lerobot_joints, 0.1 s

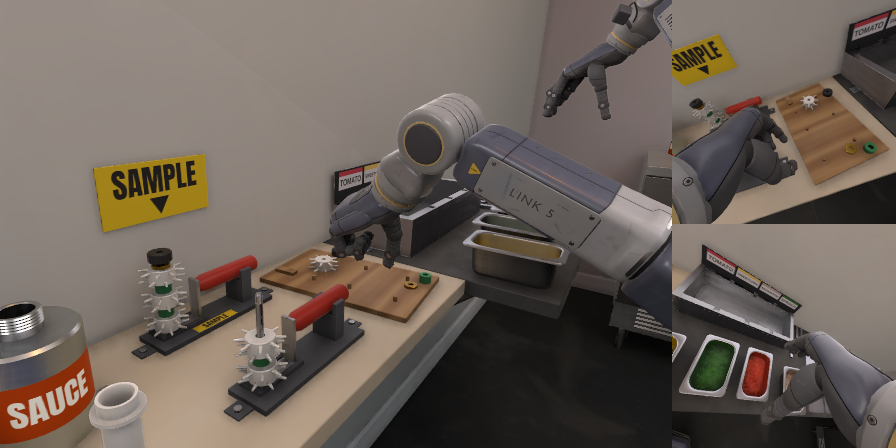R joints -62 89 51 102 -74 -98 -32, 485 -94 1098, 0 0 -100, 100 0 0, 96, tips 15 -12 123, 21 106 124, 4 106 125, -13 107 122, -28 104 102. L joints 88 57 -61 88 68 -74 12, 476 477 908, 13 -35 -93, -93 -35 0, 18, tips 15 -24 124, 15 -70 126, 6 -44 74, -10 -40 66, -22 -39 60. Torso joints 521. Base. Camera 60 867 1133, 75 -58 -30, -61 -79 2
{"right_j1.pos": -62.1, "right_j2.pos": 88.5, "right_j3.pos": 50.8, "right_j4.pos": 101.8, "right_j5.pos": -73.7, "right_j6.pos": -98.5, "right_j7.pos": -31.9, "right_grip.pos": 100, "right_thumb_x.pos": 15.0, "right_thumb_y.pos": -12.0, "right_thumb_z.pos": 123.1, "right_index_x.pos": 21.1, "right_index_y.pos": 105.6, "right_index_z.pos": 124.2, "right_middle_x.pos": 4.0, "right_middle_y.pos": 106.3, "right_middle_z.pos": 125.3, "right_ring_x.pos": -12.5, "right_ring_y.pos": 106.7, "right_ring_z.pos": 121.6, "right_little_x.pos": -28.1, "right_little_y.pos": 104.4, "right_little_z.pos": 102.2, "left_j1.pos": 87.9, "left_j2.pos": 56.7, "left_j3.pos": -60.6, "left_j4.pos": 87.8, "left_j5.pos": 67.6, "left_j6.pos": -73.6, "left_j7.pos": 12.1, "left_grip.pos": 19, "left_thumb_x.pos": 15.1, "left_thumb_y.pos": -23.7, "left_thumb_z.pos": 124.4, "left_index_x.pos": 15.4, "left_index_y.pos": -70.0, "left_index_z.pos": 125.7, "left_middle_x.pos": 6.4, "left_middle_y.pos": -43.7, "left_middle_z.pos": 74.1, "left_ring_x.pos": -10.3, "left_ring_y.pos": -40.2, "left_ring_z.pos": 66.4, "left_little_x.pos": -21.5, "left_little_y.pos": -39.0, "left_little_z.pos": 60.0, "t1.pos": 521.1, "forward.pos": 0.0, "left.pos": 0.0, "turn_left.pos": 0.0}

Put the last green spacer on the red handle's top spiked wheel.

{"right_j1.pos": -62.1, "right_j2.pos": 88.5, "right_j3.pos": 50.8, "right_j4.pos": 101.8, "right_j5.pos": -73.7, "right_j6.pos": -98.5, "right_j7.pos": -31.9, "right_grip.pos": 100, "right_thumb_x.pos": 14.9, "right_thumb_y.pos": -12.0, "right_thumb_z.pos": 123.1, "right_index_x.pos": 21.1, "right_index_y.pos": 105.6, "right_index_z.pos": 124.3, "right_middle_x.pos": 3.9, "right_middle_y.pos": 106.3, "right_middle_z.pos": 125.3, "right_ring_x.pos": -12.6, "right_ring_y.pos": 106.7, "right_ring_z.pos": 121.6, "right_little_x.pos": -28.2, "right_little_y.pos": 104.3, "right_little_z.pos": 102.2, "left_j1.pos": 85.6, "left_j2.pos": 54.2, "left_j3.pos": -63.2, "left_j4.pos": 92.2, "left_j5.pos": 66.1, "left_j6.pos": -73.2, "left_j7.pos": 13.8, "left_grip.pos": 19, "left_thumb_x.pos": 14.9, "left_thumb_y.pos": -23.5, "left_thumb_z.pos": 124.4, "left_index_x.pos": 15.1, "left_index_y.pos": -69.5, "left_index_z.pos": 125.4, "left_middle_x.pos": 6.5, "left_middle_y.pos": -43.7, "left_middle_z.pos": 74.8, "left_ring_x.pos": -10.3, "left_ring_y.pos": -40.2, "left_ring_z.pos": 66.7, "left_little_x.pos": -21.2, "left_little_y.pos": -39.8, "left_little_z.pos": 59.5, "t1.pos": 520.9, "forward.pos": -0.1, "left.pos": 0.2, "turn_left.pos": 0.0}
